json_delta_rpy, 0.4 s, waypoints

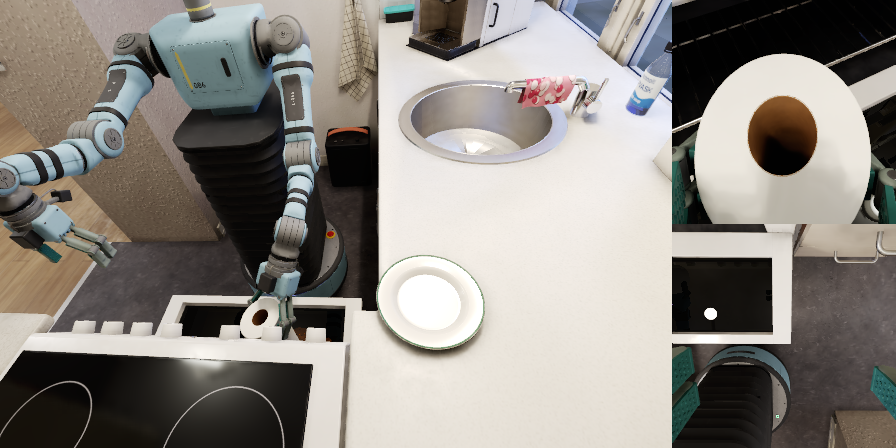R 553 -212 916, 0 0 -100, 0 -100 0, 120. L 613 167 738, 62 -31 -72, -45 -89 0, 81. Camera 914 443 1419, -66 -15 -73, -9 99 -12

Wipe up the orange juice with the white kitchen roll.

{"right": {"position": {"x": -0.1, "y": 0.0, "z": -0.1}}, "left": {"position": {"x": -1.2, "y": -36.0, "z": -1.8}, "rotation": {"roll": -0.2, "pitch": -0.2, "yaw": -2.8}, "grip": 0.62}}
